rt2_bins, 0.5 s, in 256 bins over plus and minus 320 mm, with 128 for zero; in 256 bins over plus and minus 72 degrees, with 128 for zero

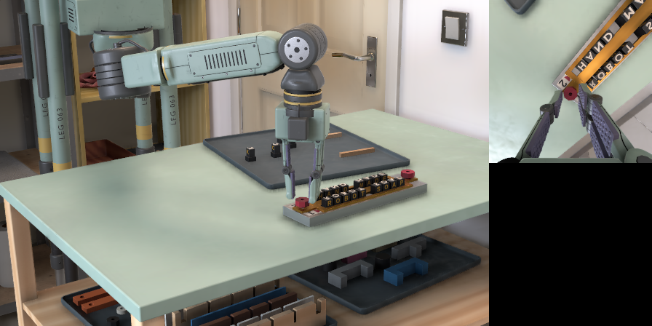R 832 140 59, 0 0 -100, 62 79 0, 28. Base. Camera 2009 -460 534, -88 37 -31, 39 92 -2

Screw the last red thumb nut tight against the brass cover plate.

0 128 128 124 128 128 210 195 128 128 128
